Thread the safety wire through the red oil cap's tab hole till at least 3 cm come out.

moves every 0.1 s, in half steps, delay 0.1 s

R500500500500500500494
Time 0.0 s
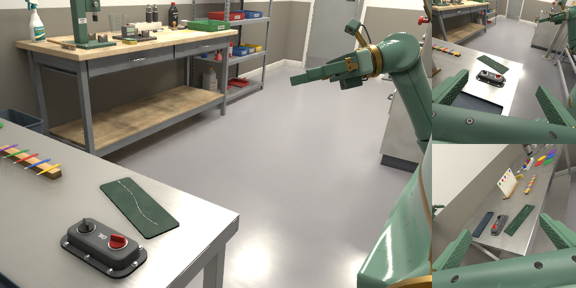C525 R547544430404525489498534594110e638588416 L443543306530531590594507466110e468576224

R494502498506498499500
R482506493513498500494 L501498498
R468514489524496499500
R457520486533494494493
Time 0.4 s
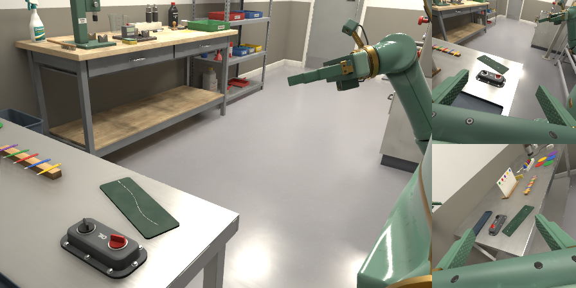C525 R544545429404526490497528596098e637588416 L443543306530531590594507466110e468576224

R444528483545492486500
R434534480556490479494
R435536478558488473500e491410549
R443536481557488469500e464424550
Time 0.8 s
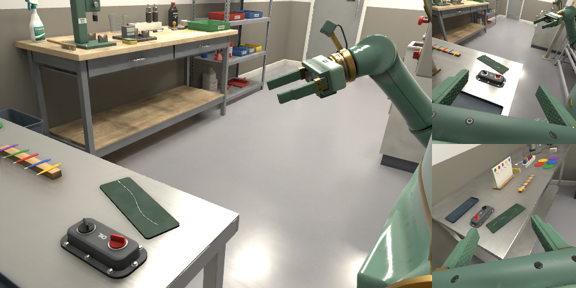C525 R530552425410543496490489599085e636573425 L443543306530531590594507466110e468576224

R447536485554488466494e429454548
R445538486556486463500e405468546
R440538485556482460493e389468541
R437538482556478460500
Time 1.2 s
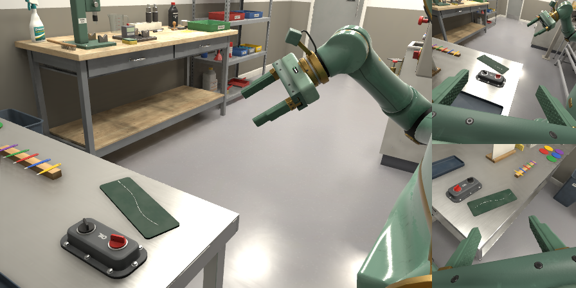C525 R518561422424564509472455585072e618565434 L443543306530531590594507466110e468576224

R436540481553474461494
R432542478549470465500
R431542477544464469494
R428546474537458471500
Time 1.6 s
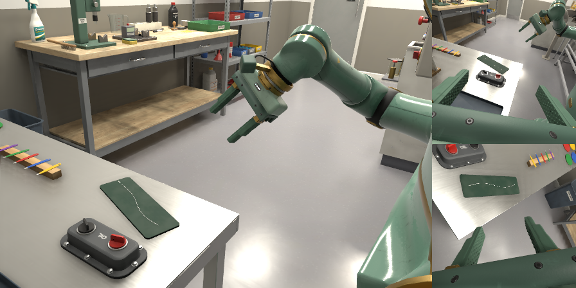C525 R503570418439577519443440556059e596558437 L443543306530531590594507466110e468576224

R426548473530454470493
R429550473524452465500
R433552474519450461494
R436554474513450459500
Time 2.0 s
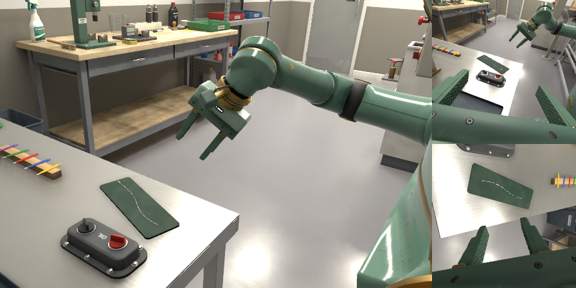C525 R488581413454587516415451520046e577554433 L443543306530531590594507466110e468576224

R439556473509448458494
R442558476503448458500e407488452
R445562478502446460493e409494444
R450568479498444462500
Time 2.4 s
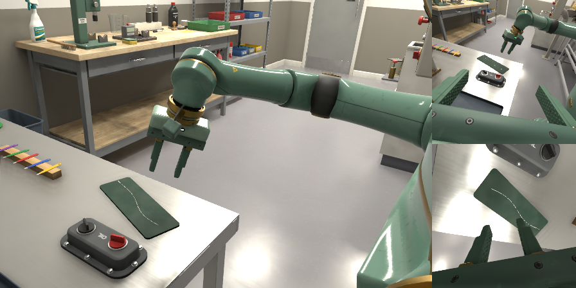C525 R476594408478597507403480484033e557551423 L443543306530531590594507466110e468576224

R456566482495446468500
R467562486496452476500
R478554492496462483500
R485542496496472489500
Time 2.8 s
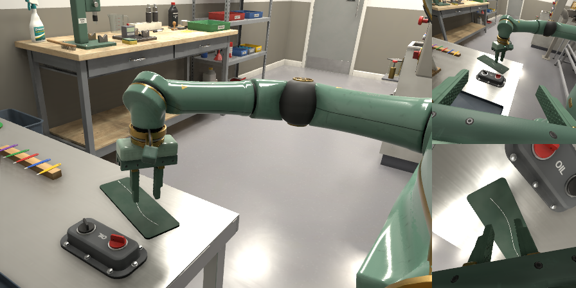C525 R469607406497600501412498452033e543551410 L443543306530531590594507466110e468576224

R491528498499480494500
R497514500
R500502500500498500500
hold
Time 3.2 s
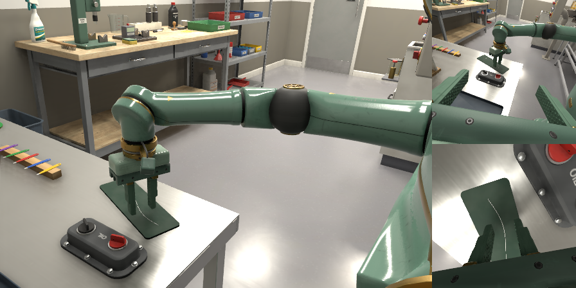C525 R468611406500600500417500444033e540552406 L443543306530531590594507466110e468576224

R501498498
R499500502500500500476
R498502512
R497504516
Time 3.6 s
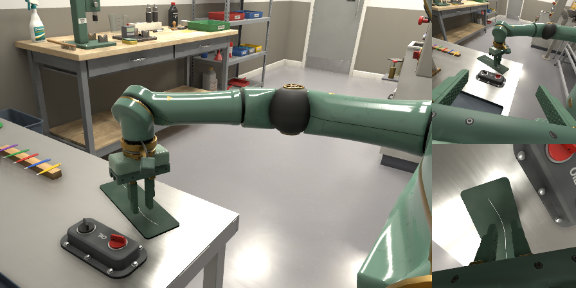C525 R467611407501600500417500444009e540552405 L443543306530531590594507466110e468576224

R500508510
R500512503
R500514500
R501514498
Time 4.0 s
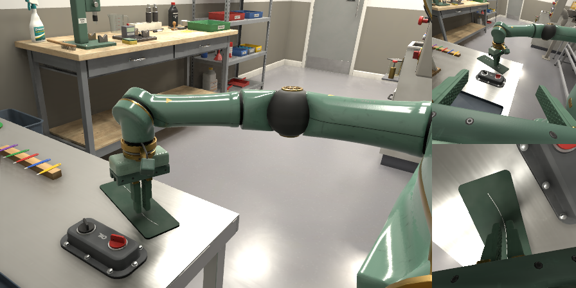C525 R467613408501600500417500444009e539553404 L443543306530531590594507466110e468576224

R501514498
R502514501
R500514500
R500516500
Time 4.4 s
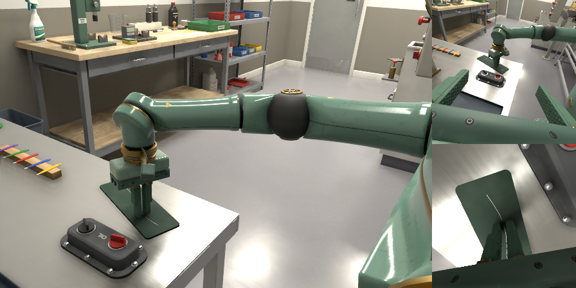C525 R467615408500600501417500444010e539554404 L444543306530531590594507466110e468576224

hold
hold
R503516500
hold
R502514501
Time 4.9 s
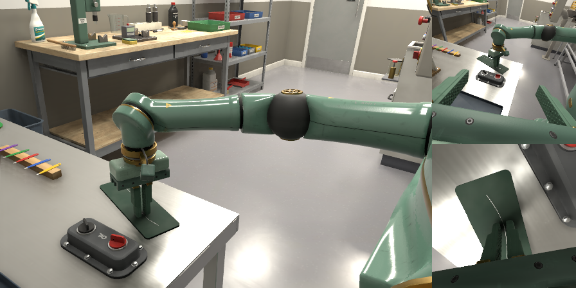C525 R467615408500600501417501444009e539554404 L444543306530531590594507466110e468576224

R502514501500500500500
hold
hold
hold
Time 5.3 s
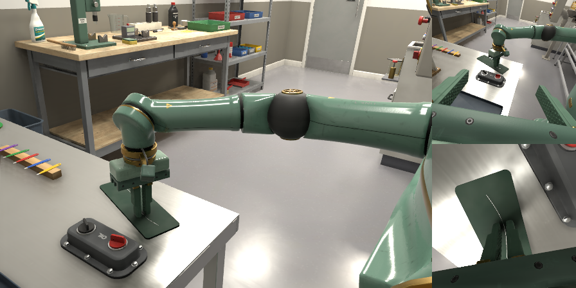C525 R467615408500600502417501444009e539554404 L444543306530531590594507466110e468576224

R502508501
R502502501497500497500
R503500500
R503500500497500500490
hold
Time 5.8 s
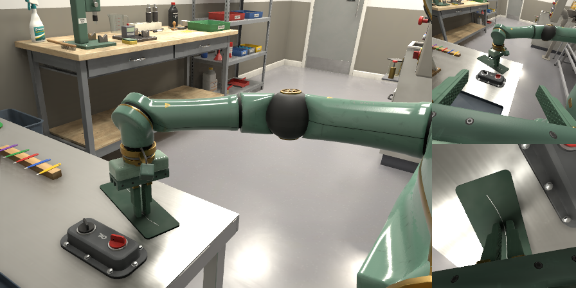C525 R467615408501600501417501444009e539554404 L443543306530531590594507466110e468576224

R500500500500500500500
R500502500 L500500500
hold
hold
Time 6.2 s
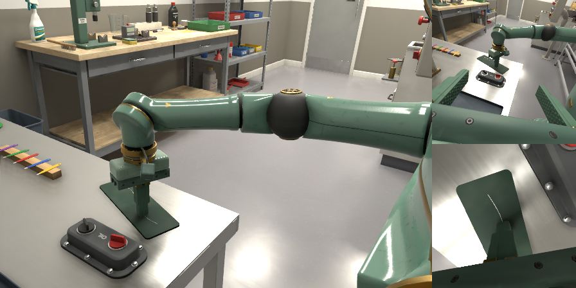C525 R467615408501600500417501444000e539554404 L443543306530531590594507466110e468576224

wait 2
R500488500
R501476498500504500500
R501464496500516500500
R502460494500530500500
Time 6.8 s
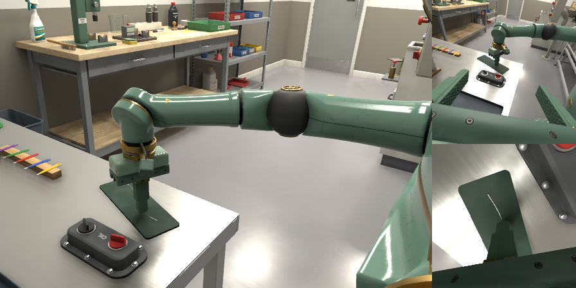C525 R467611408501600500414501449000e539552405 L443543306530531590594507466110e468576224

R500456490500542500500
R500458484498552499500
R499460479500556497500
R500466472501556498500
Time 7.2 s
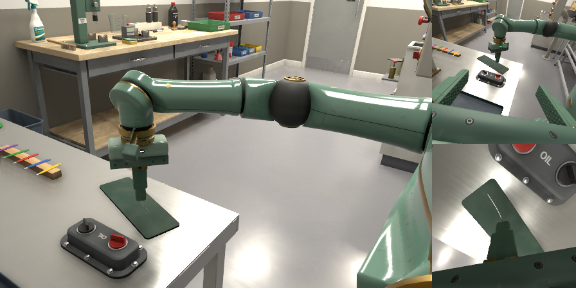C525 R467602405501600500402501482000e539548405 L443543306530531590594507466110e468576224

R499476466501556498500
R499484463500558500500
R499496460498558499500
R499506460498556499500e495518491
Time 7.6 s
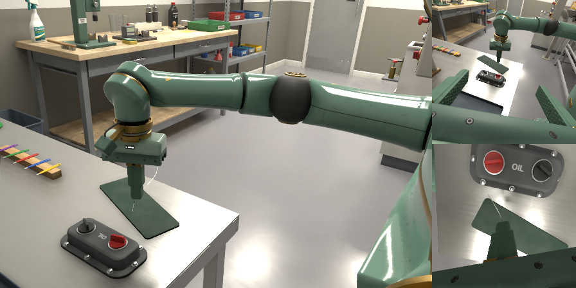C525 R467599397500600500403500524000e539547404 L443543306530531590594507466110e468576224

R498512467500548497500e496522489
R500512474501540498500
R501512483500530500500
R502510488500522500500
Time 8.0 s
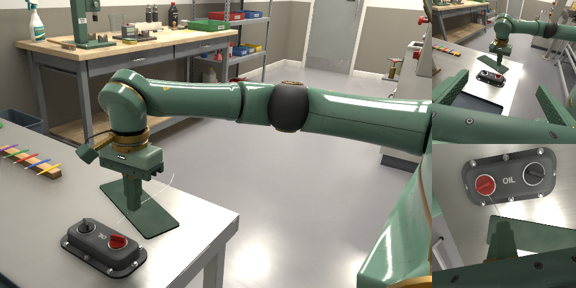C525 R466601392501600500415501552000e538551403 L443543306530531590594507466110e468576224

R502506494500512500500
R500500497
hold
hold
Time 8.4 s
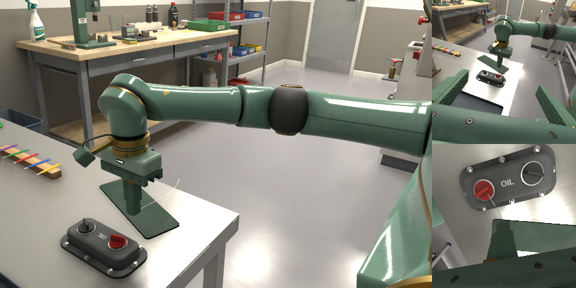C525 R466602391501600500418501557000e538551403 L443543306530531590594507466110e468576224

hold
hold
hold
R503498500
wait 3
R500506500501498498500
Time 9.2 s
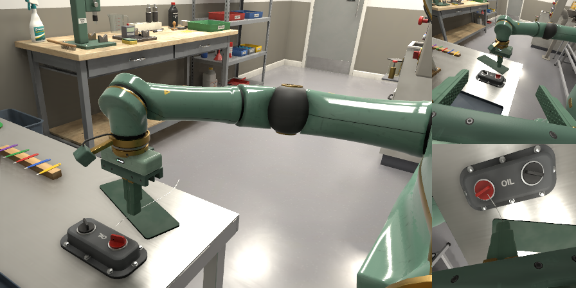C525 R467602391501600500417501556000e538551403 L443543306530531590594507466110e468576224

R499514502503496500500
R499518502503494500500
R500518500503494500500
R501514498
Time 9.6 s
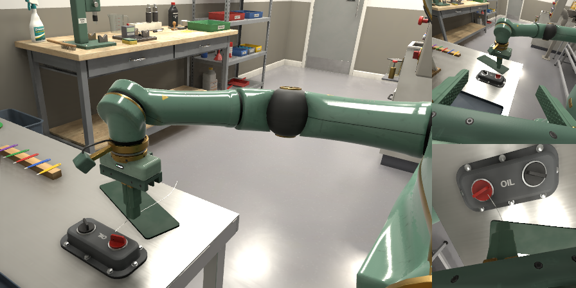C525 R466605391501600502415500553000e537553402 L443543306530531590594507466110e468576224

R498510499502498501500
hold
hold
hold
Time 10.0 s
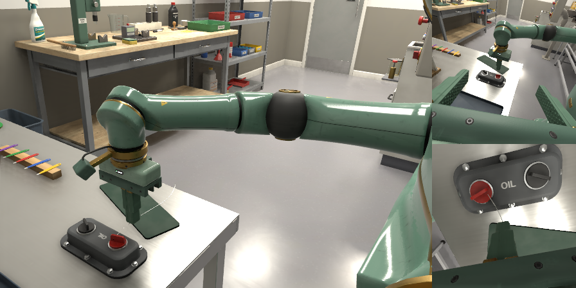C525 R466607391501600502415499552000e537553401 L443543306530531590594507466110e468576224

R503498497
R501498496501498498500
R501498496
R499498494
hold
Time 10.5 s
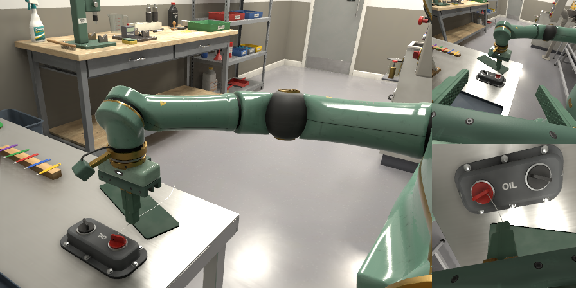C525 R466607390501600503414500552000e537553401 L443543306530531590594507466110e468576224

R501500496
R499500494
R498498493
R499498492
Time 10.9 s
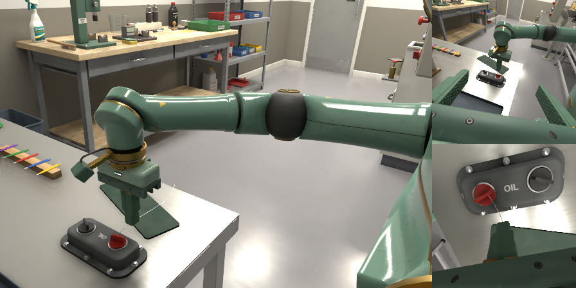C525 R466607390501600503414500552000e536553400 L443543306530531590594507466110e468576224

R501498493
hold
hold
R500498497
R498498493
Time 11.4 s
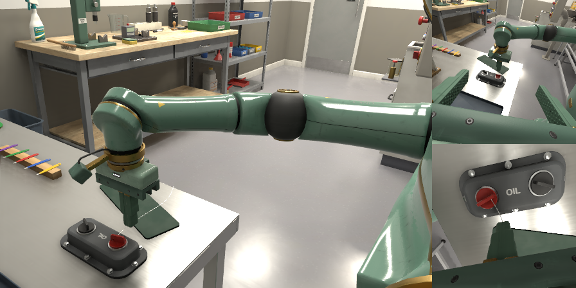C525 R465607388501600503414500552000e536553400 L443543306530531590594507466110e468576224

R496498489499498502500
R496500486499496502500
R494500485499494502500
R494498485500492500500
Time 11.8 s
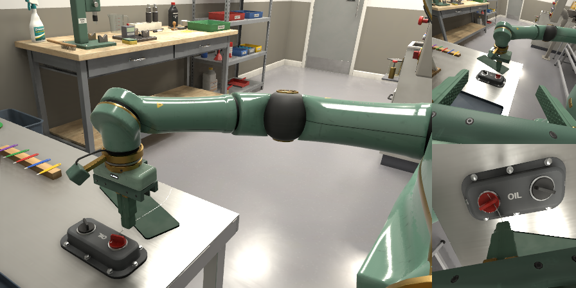C525 R464607386501600502413500550000e535553398 L443543306530531590594507466110e468576224

R494498485500490500500
R496498486502490501500
R496498486502488501500
R494498485499488502500
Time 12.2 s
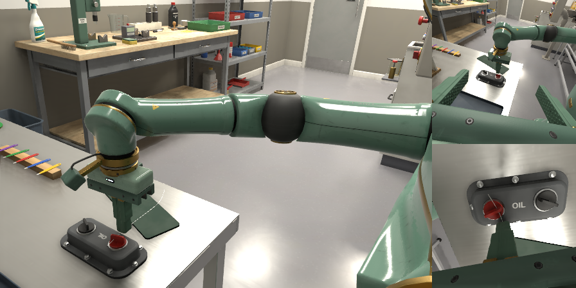C525 R463606383500600503410499544000e534553396 L443543306530531590594507466110e468576224

R495498488499488502500
R496498489500490500500
R496498492500492500500
R498500493500494500500
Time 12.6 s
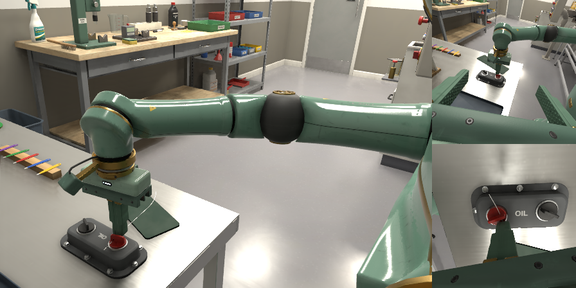C525 R462606380500600502407499536000e533552394 L443543306530531590594507466110e468576224

hold
hold
hold
hold
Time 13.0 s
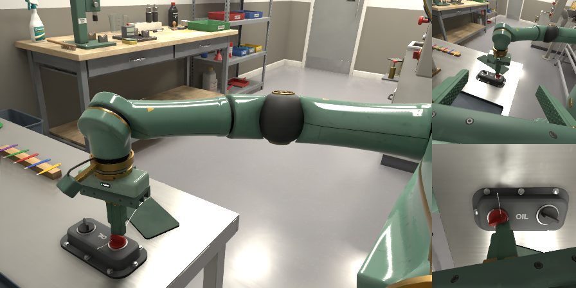C525 R461606380500600502406499534000e533552394 L443543306530531590594507466110e468576224

hold
R500498500500500500514
hold
hold
hold
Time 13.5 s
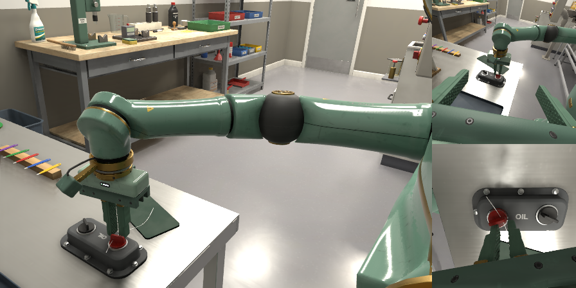C525 R461606380500600502406499534014e532552393 L443543306530531590594507466110e468576224

R503492500
R505474504
R503454513502500507500
R502438523502500523500e531488557
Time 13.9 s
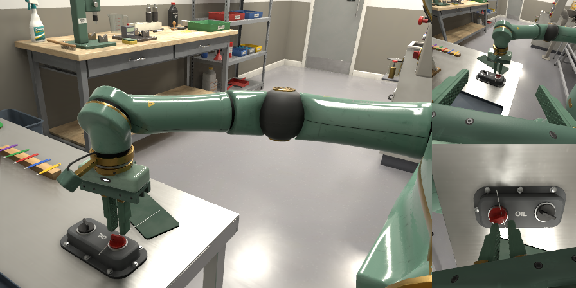C525 R462601381498600503406497534014e533549396 L443543306530531590594507466110e468576224

R504432529505500538519e551500580
R503436534506500549500
R503442534505500553529
R504446537505500553500e573514572
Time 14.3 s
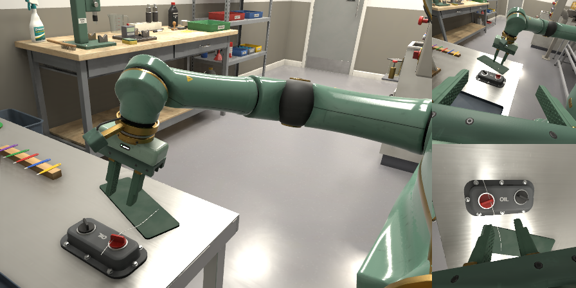C525 R462588387466594506412466533051e546551413 L443543306530531590594507466110e468576224

R506446536506500546519e567506560
R512454533503500531500
R510468526502500517500
R504484514
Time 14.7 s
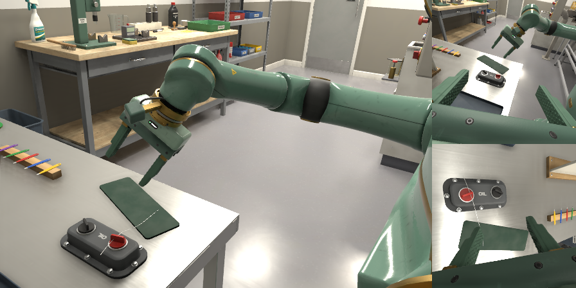C525 R464579394444582508423444532070e557552422 L443543306530531590594507466110e468576224

R502496504500500503500
hold
R501500498
hold
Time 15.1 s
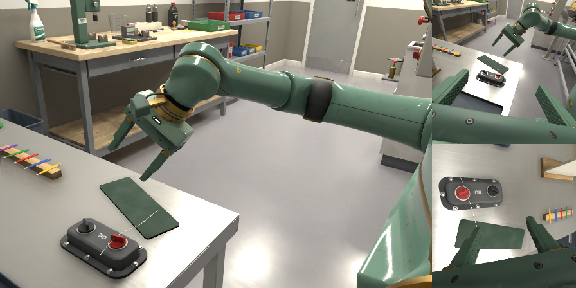C525 R464578395443582508424443532070e557552423 L443543306530531590594507466110e468576224

hold
hold
hold
hold
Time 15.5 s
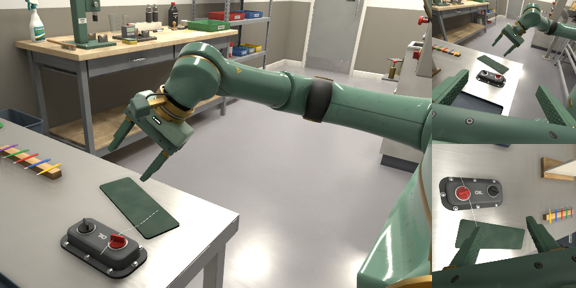C525 R464578394443582508424443532070e557552423 L443543306530531590594507466110e468576224

hold
hold
hold
hold
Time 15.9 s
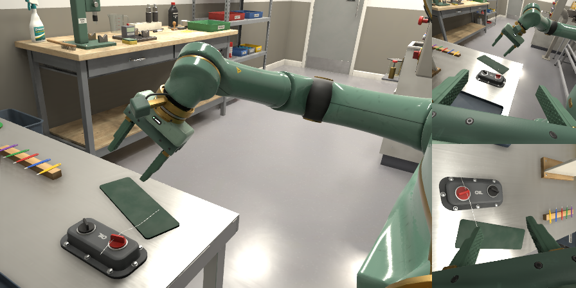C525 R464578394443582508424443532070e557552423 L443543306530531590594507466110e468576224

done
